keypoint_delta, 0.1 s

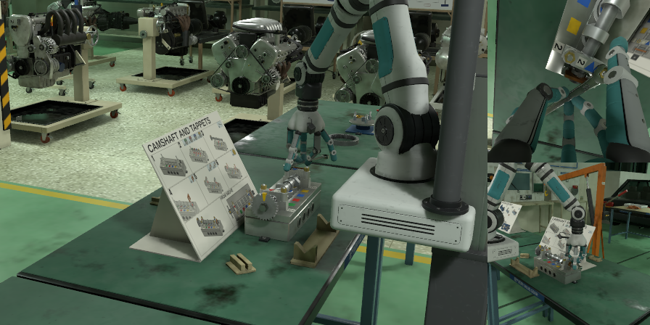R 190 546 1874, 0 100 1, -61 -1 79, 10, tips 0 -13 146, 95 -30 143, 7 10 146, -7 10 146, -89 -29 145. Base. Camera 674, 1 29 96, 100 -3 0

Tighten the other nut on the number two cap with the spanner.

R507501490494499499507500496t498527480i505498497m500481490r505479487l500500500 B500500500
